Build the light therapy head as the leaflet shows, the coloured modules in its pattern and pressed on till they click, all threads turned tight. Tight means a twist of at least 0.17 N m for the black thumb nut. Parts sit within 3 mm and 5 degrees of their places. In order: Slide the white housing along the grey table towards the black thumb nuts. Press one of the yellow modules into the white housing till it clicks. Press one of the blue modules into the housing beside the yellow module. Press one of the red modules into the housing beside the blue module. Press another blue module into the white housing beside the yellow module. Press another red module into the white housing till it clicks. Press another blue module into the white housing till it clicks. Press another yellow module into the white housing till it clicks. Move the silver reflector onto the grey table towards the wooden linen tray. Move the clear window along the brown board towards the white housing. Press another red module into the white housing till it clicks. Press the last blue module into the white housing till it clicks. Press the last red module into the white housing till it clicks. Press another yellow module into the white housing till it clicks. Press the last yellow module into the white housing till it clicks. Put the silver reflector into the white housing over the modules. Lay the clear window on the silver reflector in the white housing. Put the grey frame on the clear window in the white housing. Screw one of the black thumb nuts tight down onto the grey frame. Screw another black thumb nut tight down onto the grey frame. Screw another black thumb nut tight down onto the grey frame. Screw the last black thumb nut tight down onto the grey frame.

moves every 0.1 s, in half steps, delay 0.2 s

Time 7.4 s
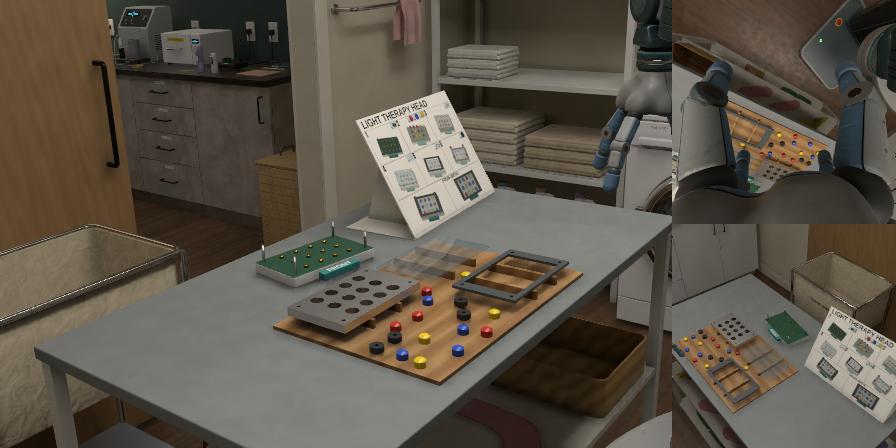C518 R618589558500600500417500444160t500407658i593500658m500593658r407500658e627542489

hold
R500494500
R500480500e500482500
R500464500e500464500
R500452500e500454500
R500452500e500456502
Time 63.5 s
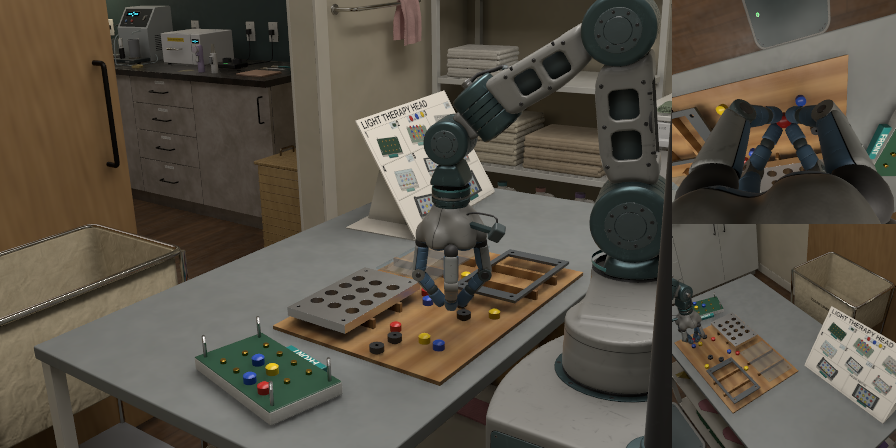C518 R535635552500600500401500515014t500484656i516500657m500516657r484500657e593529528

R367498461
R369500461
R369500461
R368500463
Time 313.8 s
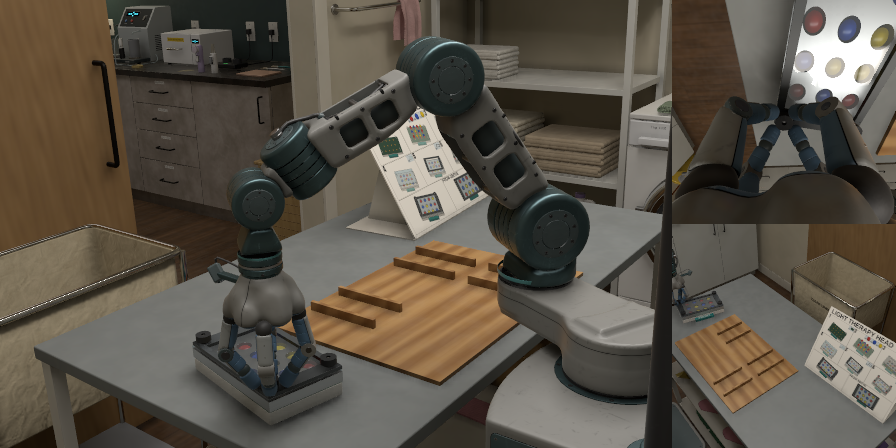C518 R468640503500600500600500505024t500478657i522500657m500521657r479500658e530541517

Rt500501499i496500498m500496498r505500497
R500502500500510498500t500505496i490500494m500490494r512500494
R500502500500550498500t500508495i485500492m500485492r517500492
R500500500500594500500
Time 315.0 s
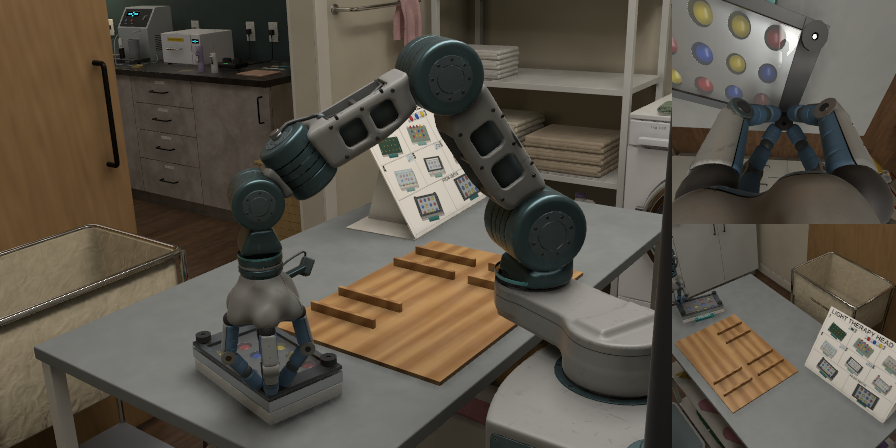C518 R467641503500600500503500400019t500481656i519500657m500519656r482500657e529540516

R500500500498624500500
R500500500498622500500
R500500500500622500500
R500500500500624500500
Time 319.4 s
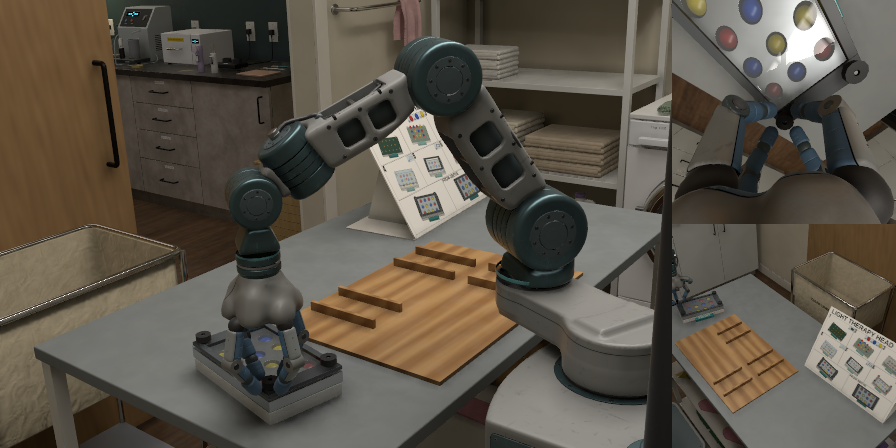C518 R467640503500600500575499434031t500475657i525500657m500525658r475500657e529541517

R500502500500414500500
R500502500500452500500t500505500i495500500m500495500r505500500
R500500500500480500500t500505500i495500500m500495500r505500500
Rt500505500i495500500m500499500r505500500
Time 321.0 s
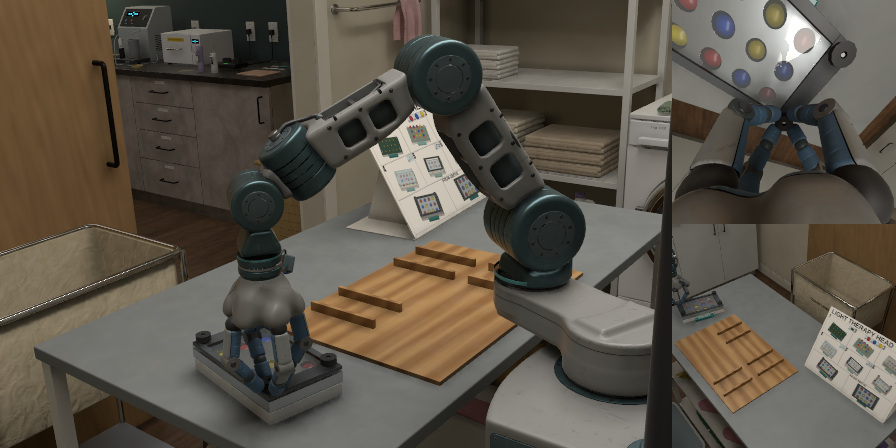C518 R468641503500600500536500407018t500481657i519500657m500519657r481500657e529540516

R500498500500624500500
R500498500500624500500
R500498500500624500500
R500498500500622500500
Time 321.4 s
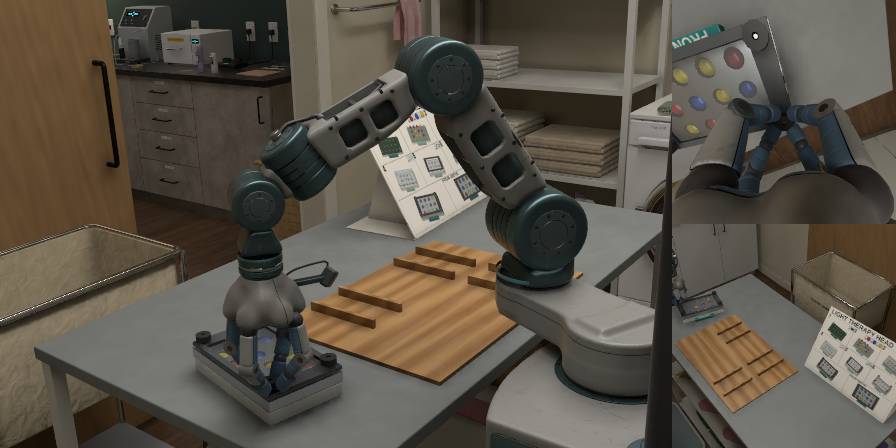C518 R468641503500600500449500414018t500481657i519500657m500519657r481500657e529540516

R500498500500622500500
R500498500500624500500
R500498500500624500500
R500498502498622500500
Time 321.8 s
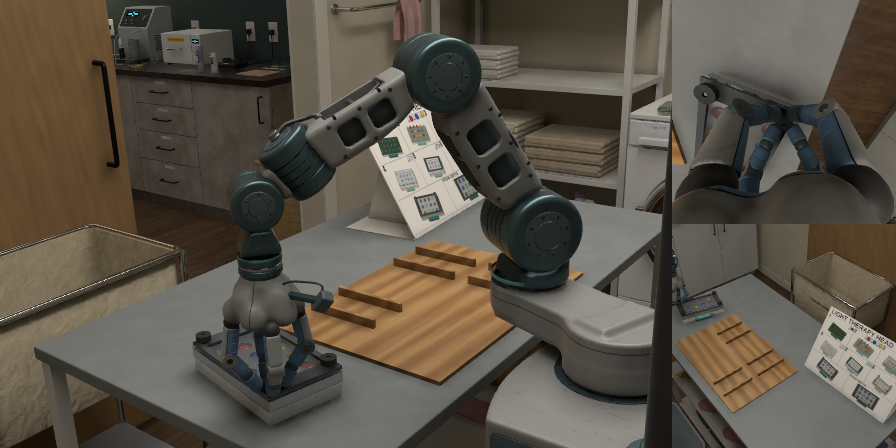C518 R468641503500600500401500486018t500481657i519500657m500519657r481500657e529539516

R500498500500622500500
R500498500500624500500
R500498500500624500500
R500498500500624500500
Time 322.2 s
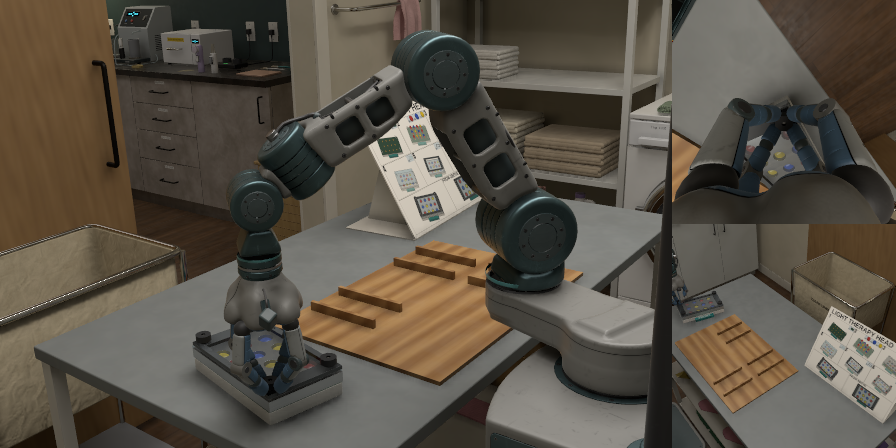C518 R468641503500600500427500568018t500481657i519500657m500519657r481500657e528538515

R500498500500624500500e502500500
R500498500500622500500
R500498500500622502500
R500498500500624500500
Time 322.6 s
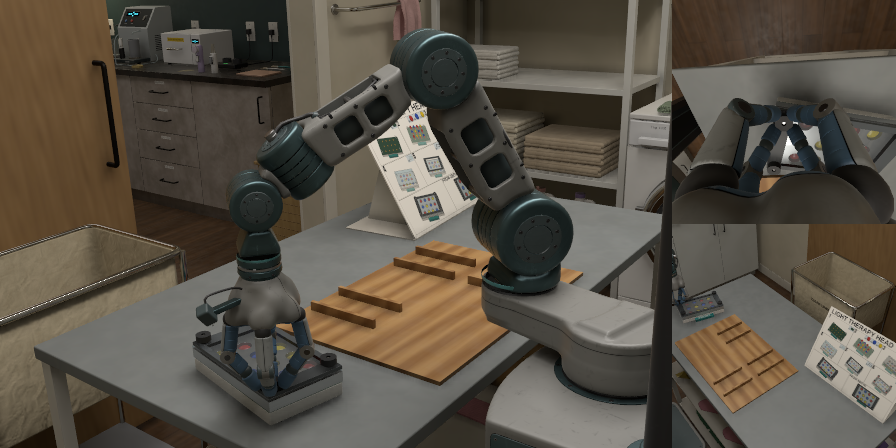C518 R468641503500600500508500600018t500481657i519500657m500519657r481500657e528538515

R500498500500624500500
R500498500500602500500t500504498i493500497m500493497r507500497
R500498500500564500500t500499500i499500500m500499500r500500499
R500498500500504500500t500498500i502500500m500502500r498500500
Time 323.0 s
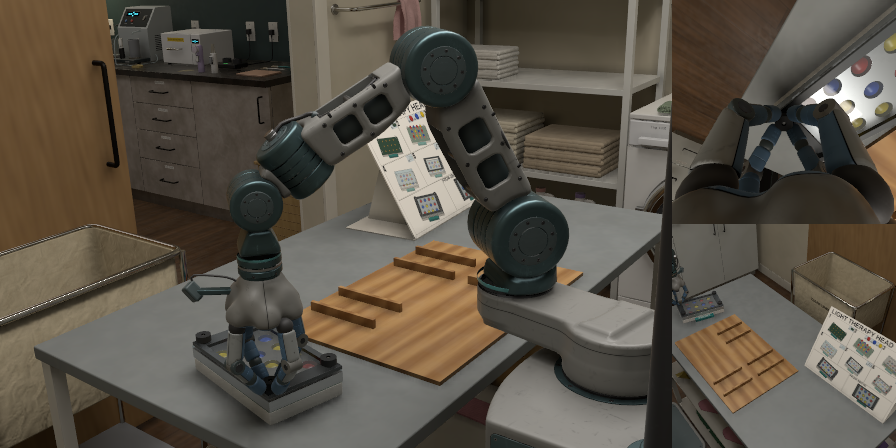C518 R468641503500600500582500557018t500481657i519500657m500519657r481500657e527537514

R500496500500436500500t500496500i504500500m500504500r496500500
R500494500500394500500
R500496500500378500500e505508509
R500500500500376500500t500499500i502500500m500502500r498500500
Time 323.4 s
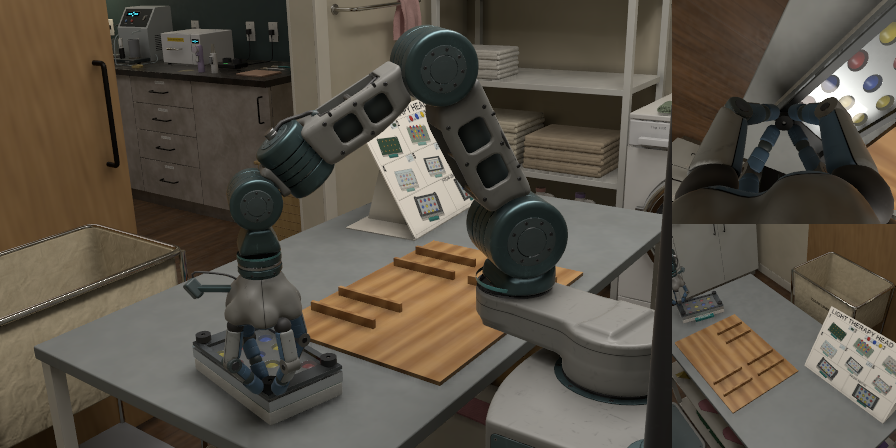C518 R467640503500600500574500567025t500478657i522500657m500522658r478500657e527537514

R502500500500376500500t500498500i502500500m500502500
R500500500500378500500i502500500
R500500500500378500500r499500500
R500500502500376500500
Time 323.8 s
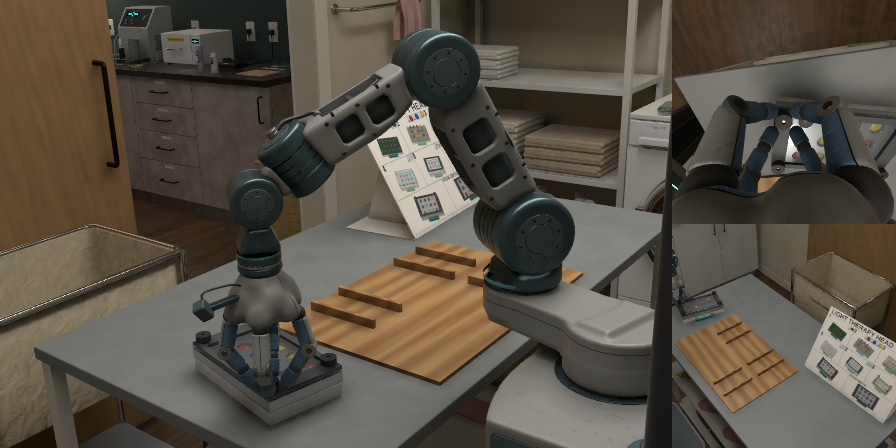C518 R467640503500600500494500600030t500476657i524500657m500524658r476500657e528538515

R500500500500376500500
R500500500500378500500
R500500500500378500500
R500500500500376500500t500500501
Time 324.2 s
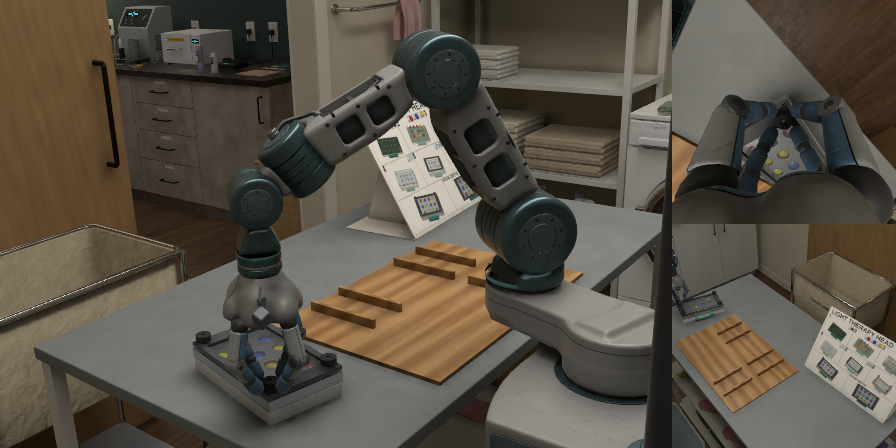C518 R467640503500600500418500557031t500475657i525500657m500525658r475500657e528538515

R500500500500376500500
R500500500500378500500
R500500500500378500500
R500500500500376500500e503508505
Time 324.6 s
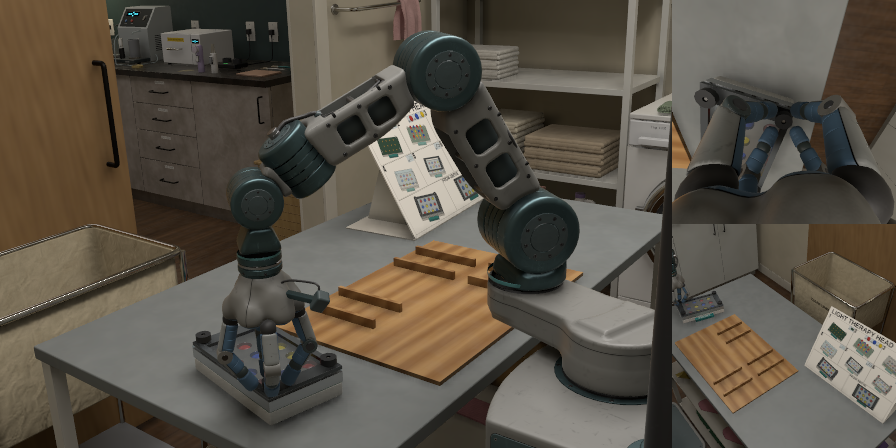C518 R467640503500600500404500471031t500475658i525500657m500525658r475500657e529539516

R500500500500376500500
R502498500500378500500
R500500500500378500500
R500500500502378500500
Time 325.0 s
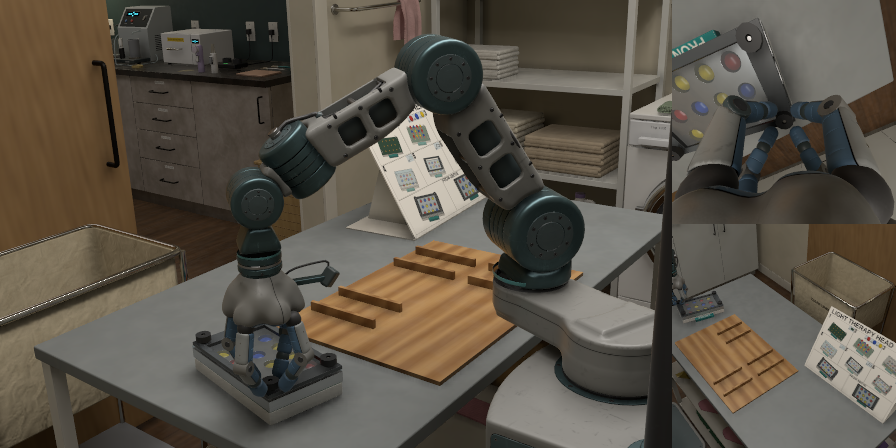C518 R467640503500600500463500407031t500475658i525500657m500525658r475500657e529540516

R500500500502376500500
R500500498500376500500
R500500500500378500500
R500500500500378500500
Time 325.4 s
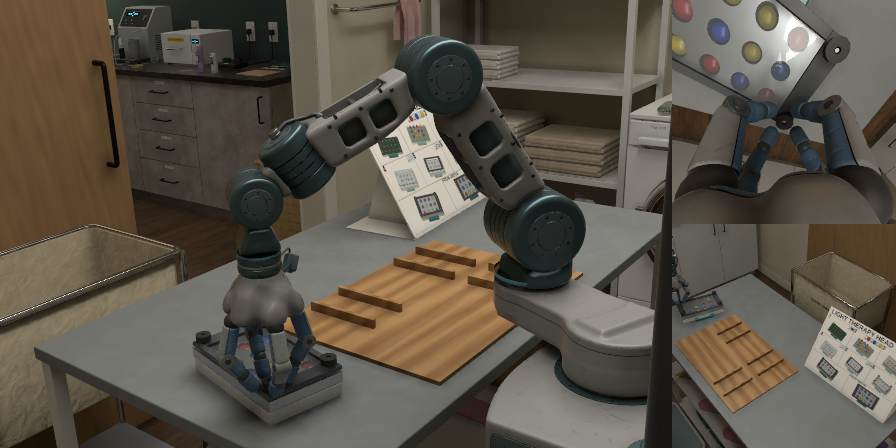C518 R467640503500600500549500413031t500475658i525500657m500525658r475500657e529540516

R500500500500376502500
R500502500500398500500t500506500i495500500m500495500r504500500
R502504502500436500500
R500502500500468500500t500506499i495500500m500495500r504500500
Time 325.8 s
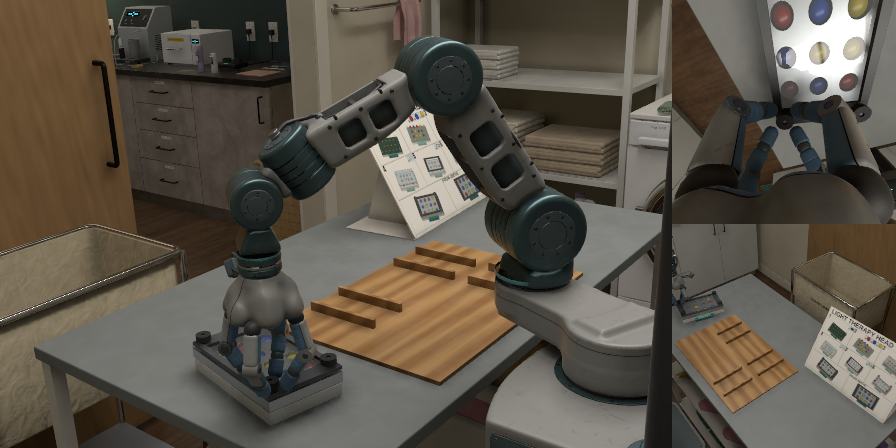C518 R467640503500600500599500483031t500475658i525500657m500525658r475500657e529540516

Rt500506499i495500500m500494499r504500500
R500500500t500501499i498500500m500499499r504500500
Rt500502499m500497499r501500500
Rt500505497i493500496m500491496r506500497
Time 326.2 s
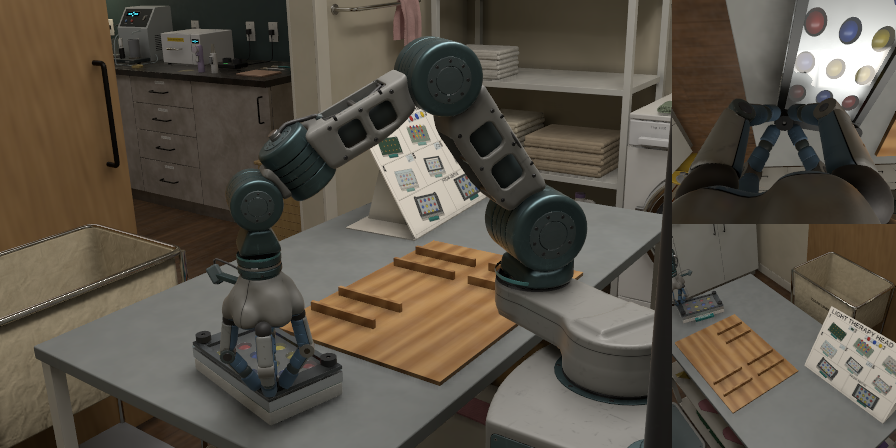C518 R467641503500600500600500504022t500481658i520500658m500521658r479500658e529541516

R500502500500508500500t500510496i486500493m500484493r513500494
R500500500500546500500t500517491i476500486m500475486r523500487e504504503
R500500500500588500500t500522487i468500479m500466478r531500479
R500500500500610500500t500522487
R500498500500616500500
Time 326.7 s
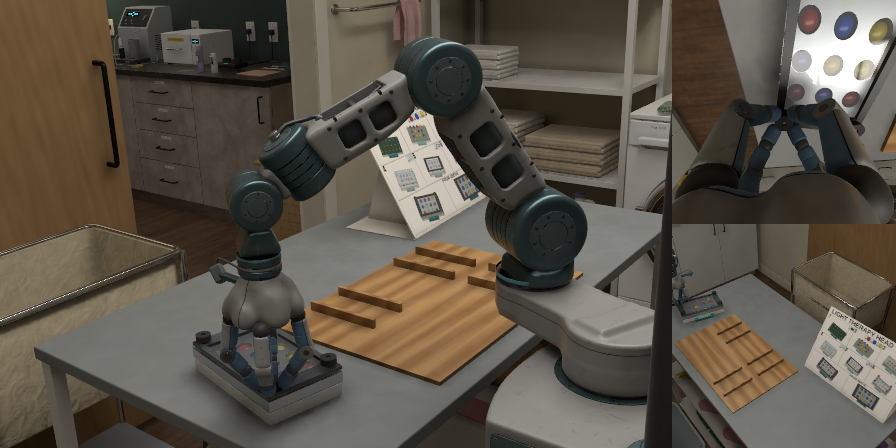C518 R467641503500600500600500491019t500482657i519500657m500519658r481500657e529541517

R500498500500616500500r530500481
R500498500500616500500
R500498500500614500500
R500498500500614500500
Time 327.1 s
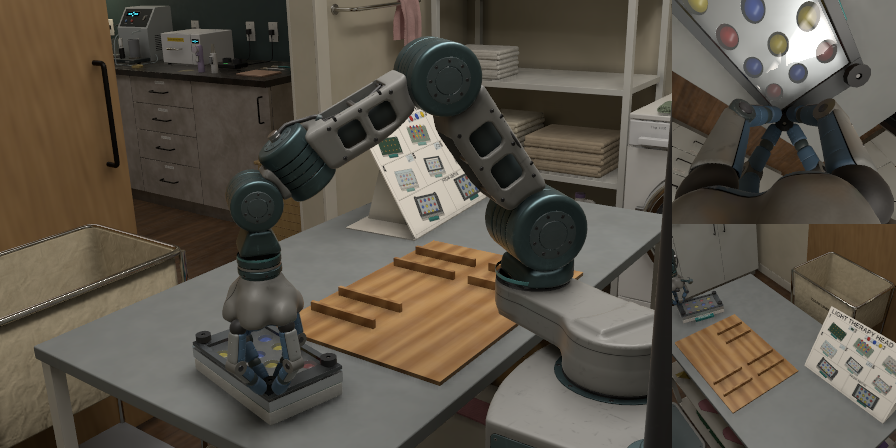C518 R467641503500600500561500421017t500483657i518500657m500519657r482500656e529541516

R500498500500616500500e502504502
R500498500500616500500
R500498500500614500500
R500498500500614500500
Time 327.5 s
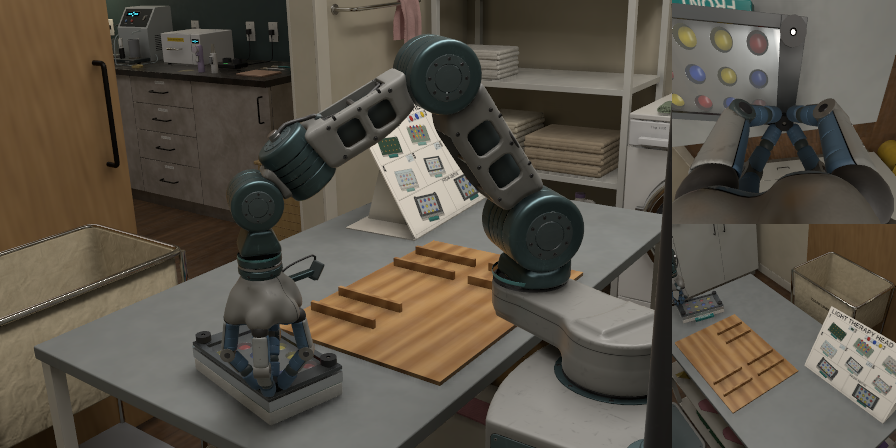C518 R468641503500600500482500402017t500483657i518500657m500519657r482500656e529540516

R500498500500616500500
R498498500500616500500
R498498500500616500500
R498498500500614500500
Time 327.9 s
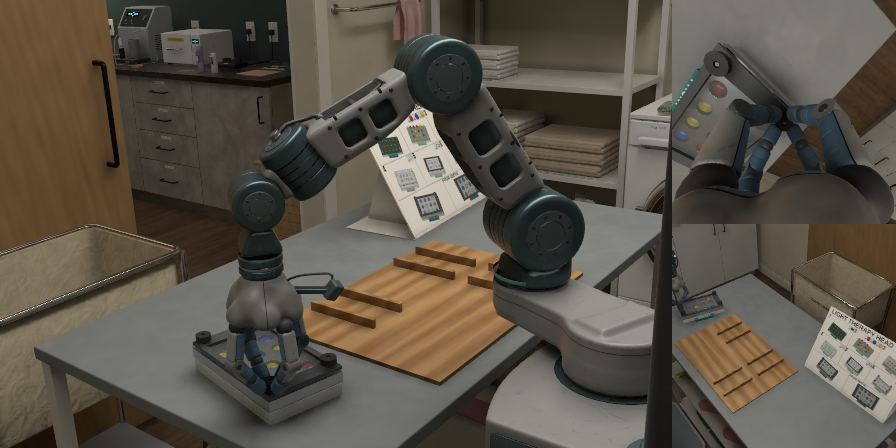C518 R468641503500600500415500447017t500483657i518500657m500519657r482500656e529540516

R498498500500614500500
R498498500500616500500
R498498500500616500500
R498498500500616500500
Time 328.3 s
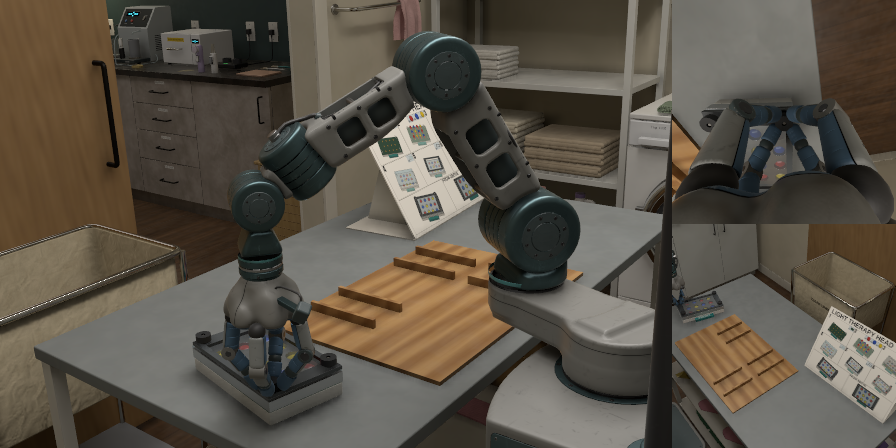C518 R468641503500600500404500527017t500482657i518500657m500519657r482500656e528539515

R498498500500616500500
R498498502500610500500e502502502
R500498502498572500500t500521488r531500479
hold
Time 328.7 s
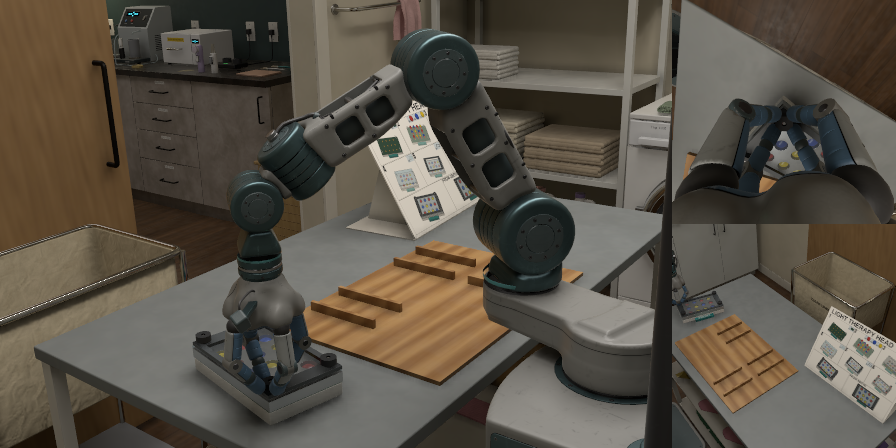C518 R467641503500600500455500590018t500482657i518500657m500519657r481500657e528538514

R502498502500506500500
hold
hold
R500498502500544500500
